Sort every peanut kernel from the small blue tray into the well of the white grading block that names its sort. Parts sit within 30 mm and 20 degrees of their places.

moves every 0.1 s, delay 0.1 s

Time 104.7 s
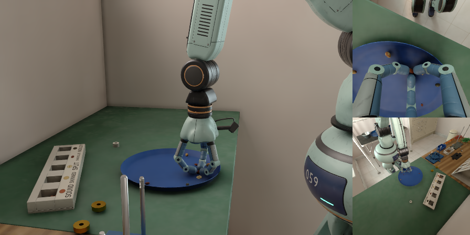C515 R513590453500600500467500406009t500488633i511506633m489507632e535444443

Rt500501500i500499500m500499500
Rt500501498i497498498m503498498
Rt500502497i496497496m504497496
R500498500m504498497
R500493500i496498497
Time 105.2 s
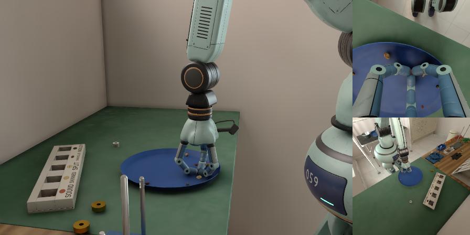C515 R513591453500600500466500406005t500490632i508505632m490505632e535444443

R500484500t500503498m505498497
R500479500i495498497
R500485500
hold
R500500500
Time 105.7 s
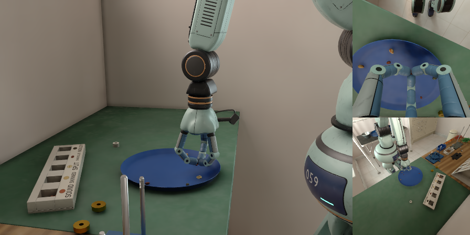C515 R513584453500600500466500406005t500490632i508505632m491505632e540439442

hold
R499499499
R490495495
R479490491
R467490486
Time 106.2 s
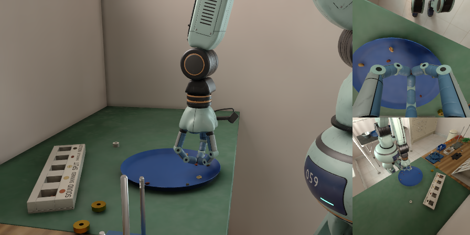C515 R511583452500600500466500406005t500490632i508505632m491505632e541439441

R457493481499500500500
R451496479
R450497478
R451499478
R452500479
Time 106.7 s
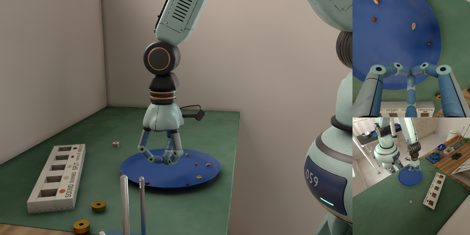C515 R486579442500600500466500406005t500490632i508505632m491505632e533445434

R451500479
R451500479
R451500478
R451501479
R452502479
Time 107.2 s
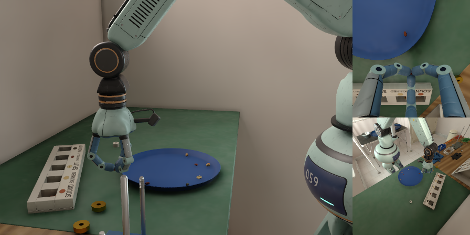C515 R459579430501600500466501406004t500490632i508505632m491505632e522460429

R452502479
R453503479
R455506481
R466508485500499501500
R478508491
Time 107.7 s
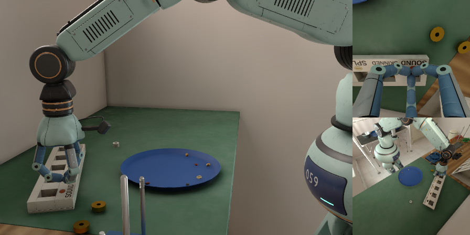C515 R434581420501600500466501406004t500490632i508505632m491506632e512483424

R489504496t500503499m505497496
hold
R499500500499500501500
hold
hold
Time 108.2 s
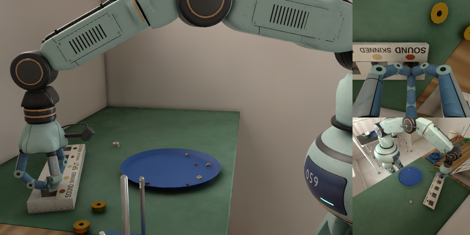C515 R430583418500600500467500406004t500490632i508505632m491505632e511488424

R500503500
R500505500t500502499i496499498m504497497
R500504500t500501499i499500499m501499499
R500500500t500499500i501501500m499501500
R500497500t500497500i503502500m497502500
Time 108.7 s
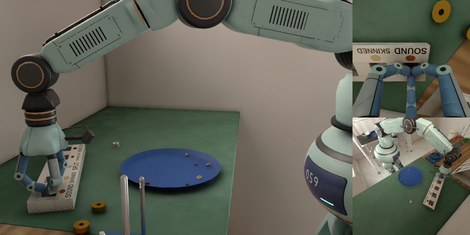C515 R430584418500600500467500406005t500490632i509505632m490505632e510488424

R502494501500501500500t500495500i504502500m496502500
R513491505500504500500
R526490509500508500500t500497500i503501500m499501500
R538491513500512500500
R545494516500515499500t500499500
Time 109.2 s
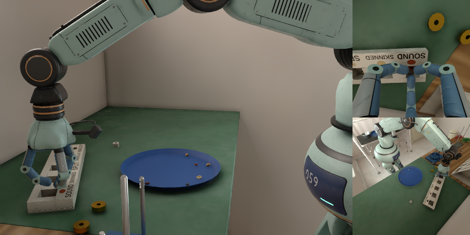C515 R438580421499600500459499409015t500485632i513507632m487508632e515473425

R548497517500516499500m500500501
R548498517500516499500
R549499517501517499500
R548500517501516499500
R548500517500516499500
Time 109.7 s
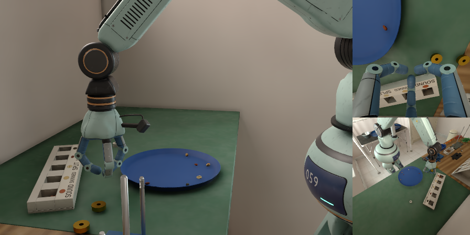C515 R461579429499600500436499423015t500484632i514508632m487508633e525456429

R548500518500516499500
R549500518500516499500
R549501517500516499500
R548502517500516499500
R548504517500517499500
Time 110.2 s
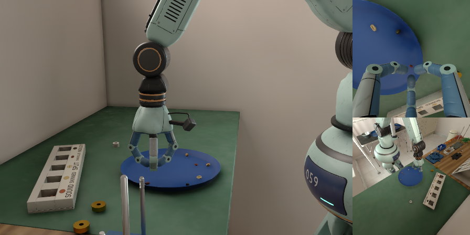C515 R490579439499600500414499448015t500484632i514508632m487508633e537442434

R546507516500517499500
R542510515500515499500
R530512511501509499500
R518512507
R509508503
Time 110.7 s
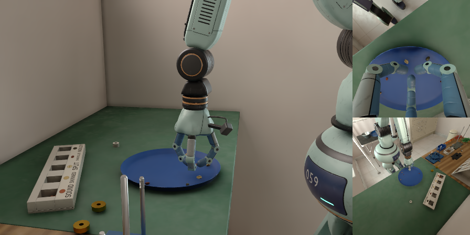C515 R510583446500600500405500470015t500484632i514508632m487508633e540439437

hold
hold
hold
R500508500
R500515500
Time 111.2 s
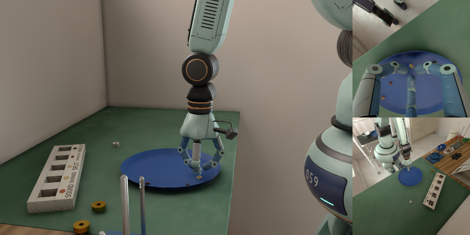C515 R513586446500600501404500470015t500484632i514508632m487508633e538441438

R500514500
R500509500
hold
hold
Rm499500500
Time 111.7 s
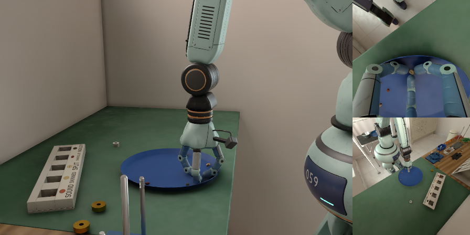C515 R513591446500600501404500470015t500484632i514508632m487508633e534444439

Rt500505500i496498500m504497500
R500501500
hold
Rt500504500i496498500m504498500
Rt500504500i496498500m504498500
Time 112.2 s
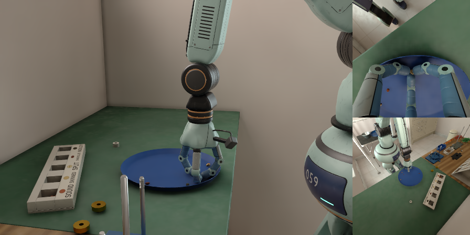C515 R513591446500600501404500470007t500489632i510506632m490505632e534444439

Rt500504500i500500501m504498500
Rt500500499i498499498m502499498
hold
R500500500
R500496500i498499499
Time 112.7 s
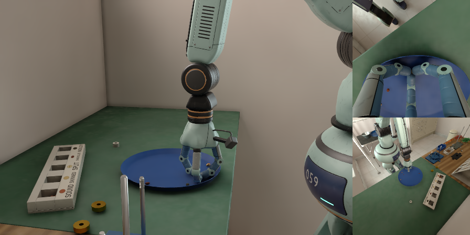C515 R513591446500600500404500470004t500490632i509505632m492504632e534444439

R500488500m501500500
R500480500
R500481500
R500490500
hold
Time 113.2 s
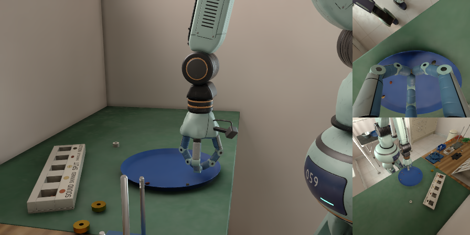C515 R513584446500600501404500470005t500490632i509505633m492505632e540439438

hold
R489495500500496501500
R477490501500492501500
R464490502500488501500
R454493503501485501500
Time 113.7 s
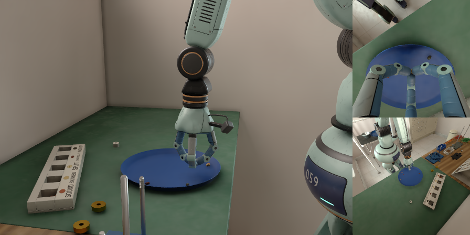C515 R506581447499600501407500463005t500490632i509505633m492505632e540439438

R448496503501483501500
R447498503501484502500
R448499503501484502500
R448499503501483502500i498499498
R448500503500484502500
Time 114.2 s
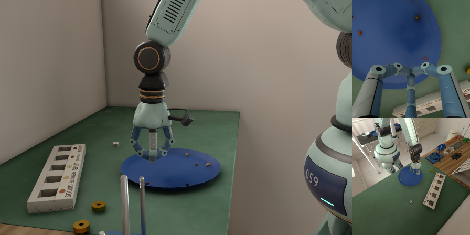C515 R478579449497600502423499436005t500490632i509505633m492505632e531448438

R447500503500484502500
R447500503501484502500
R447501503501484502500
R448502503501484502500
R448502503501484503500
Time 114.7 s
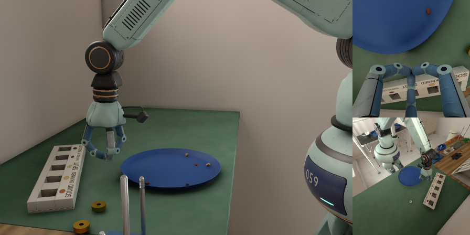C515 R452579451495600501443498418005t500490632i509505632m492505632e521461439

R449504503501484503500
R452506503501485502500
R463507503500490502500
R476507502
R488505501
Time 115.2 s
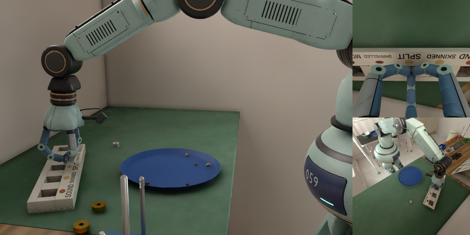C515 R427581452493600501467498406005t500490632i509505632m492505632e511485441

hold
hold
hold
R500503500
R500505500
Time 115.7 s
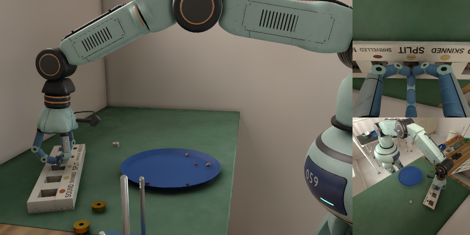C515 R424583452492600501467498406005t500490632i509505632m492505632e510490441

R500504500i499500500m501500500
R500500500t500499500i501501500m499501500
R500497500t500496500i503502500m497502500
R502494500t500495500i504502500m496502500
R514491503m496502500
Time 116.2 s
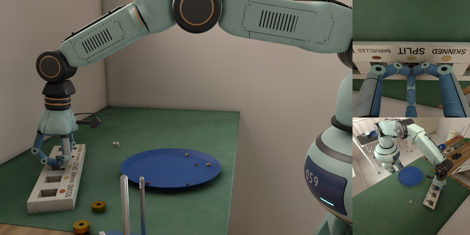C515 R424584452491600501467498406007t500489632i510506632m491505632e510490441

R528490505500500499500
R541492507t500499500m498501500
R549495508500500498500
R552496509t500499501
R552498510500499497500
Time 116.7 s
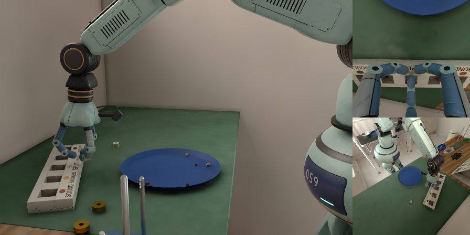C515 R443579456492600501467498406015t500485632i514507633m487508632e519465442

R552499510
R551500509
R552500509500500497500
R552500509
R551500509500499497500
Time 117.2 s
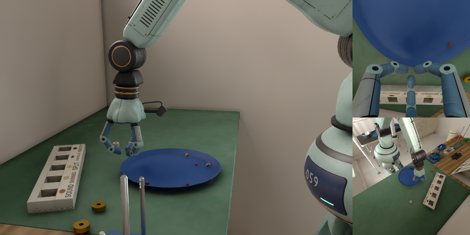C515 R472579460495600500468499405016t500484633i514507633m486508632e531450445

R551501509
R550502509500500498500
R551504509500500498500
R549507509500499497500
R545510508
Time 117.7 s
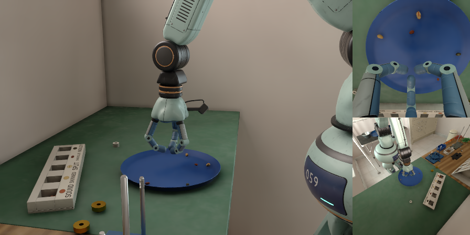C515 R499580465498600500469499405016t500484633i514507633m486508632e539441448

R533512506
R520512504
R510508502
hold
hold
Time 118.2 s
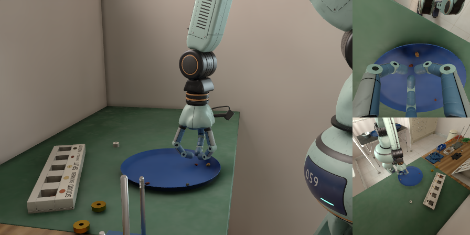C515 R512585467499600500469499405016t500484633i514507633m486508632e540442450

hold
R499509500500503499500
R499516500500505500500
R499515500500504500500
R500508500
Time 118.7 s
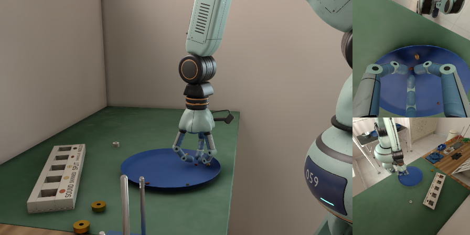C515 R512589467500600500466500406016t500484633i514507633m486508632e537444451

R500504500
hold
hold
Rt500505500i496498500m504498500
hold
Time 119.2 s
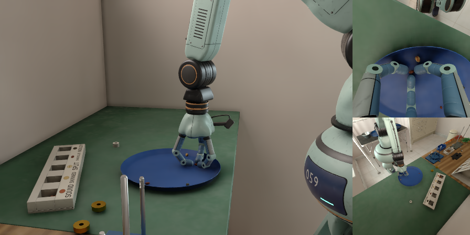C515 R512591467500600500464500407015t500484632i514508632m486508632e535446452

Ri496498500m504498500
Rt500504500i496498500m504498500
Rt500504500i496498500m504498500
Rt500504500i496498500m504498500
Rt500499500i499500500m501500500
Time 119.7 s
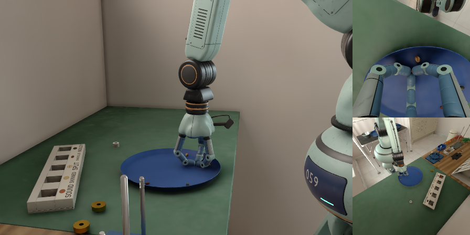C515 R512591467500600500464500407003t500491633i509505633m492505633e536446452

Rt500500499i498499498m502499498
R500501500
R500498500t500501499
R500493500i499500500m501499499
R501484500
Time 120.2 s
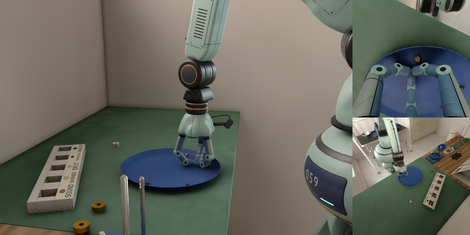C515 R512591467500600500464500407003t500491632i508505632m492505632e536446452

R500478500
R500485500
hold
R500500500
hold
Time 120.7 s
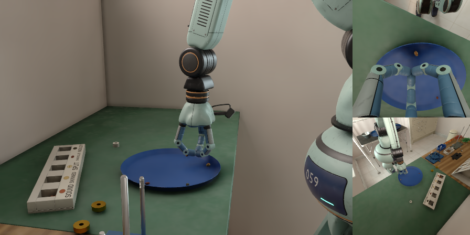C515 R512584467500600500464500407003t500491632i508505632m492505632e541441450

R499499500
R489495500500500501500
R477490500501499502500
R463490500501499502500
R453493500500500503500
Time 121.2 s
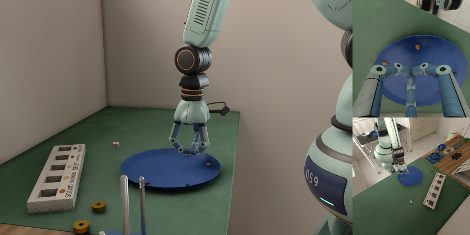C515 R505581467498600501465500406003t500491632i508505632m492505632e540441448

R447496501500500503500
R446498501501500503500
R446499501501499504500
R446499501500499504500
R446500501500500504500
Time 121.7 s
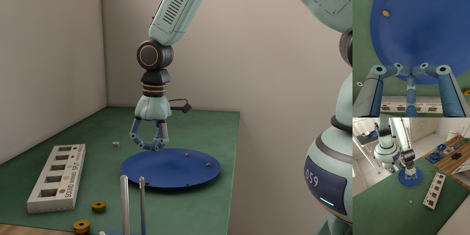C515 R479579468494600502466500406003t500491632i508505632m492505632e533448448

R446500501501500504500
R447500501501500504500
R446501500501499504500i500499499
R446502501500499504500
R447502501500500504500
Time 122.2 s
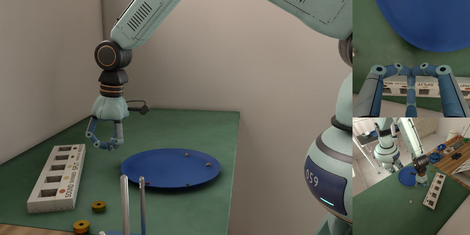C515 R450579469488599503466499406003t500491632i508505632m492505632e522462448

R448503501501500504500
R451505500501499504500
R462508500
R475508501500500502500
R488505501
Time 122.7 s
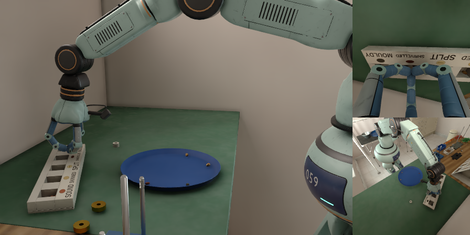C515 R423582469484599504467498406003t500491632i508504632m492505632e511489449

hold
hold
R500500500500500501500
hold
hold
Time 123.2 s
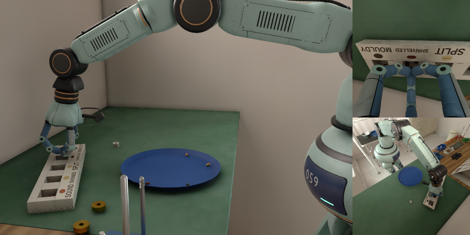C515 R421583469482598504467498406003t500491632i508504632m492505632e511490449

R500503500
R500506501t500501500
Rt500501500
R500500500t500499500i501501500m499501500
R500496500t500496500i503502500m497502500
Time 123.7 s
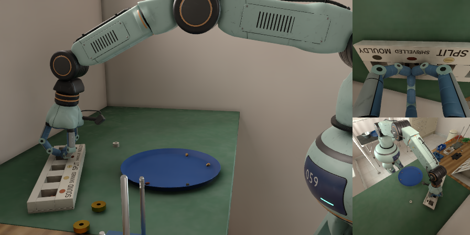C515 R421584470482598504467497406003t500491632i508504632m492505632e511491449

R501494499500501500500t500494500i505503500m495503500
R508493497500505499500
R517492494499509499500t500495500i505503500m495503500
R526492492499514499500t500485502i514508501m486508501
R532494490499517498500t500480506i523513512m477513512
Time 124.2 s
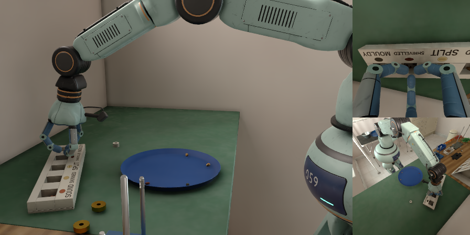C515 R426581468483598505458497409017t500484632i514508632m486508632e514480447

R535496488498518497500t500470513i527516513m473515513
R535498488498518497500t500471512i521512510m479512510
R535499489499518497500i515509504m484509504
R535499489499518497500i509505502
R535499488498518498500m495503501
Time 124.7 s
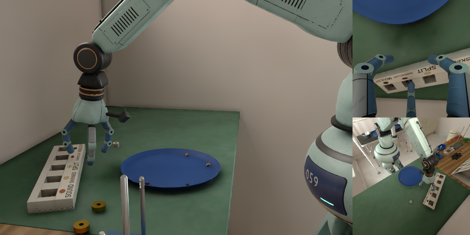C515 R445579462489599507430497429090t500446647i545526646m455526646e521463443

R535500488498518498500
R535500489498518497500
R535500489498519497500
R535500489499518497500
R535501489499518497500
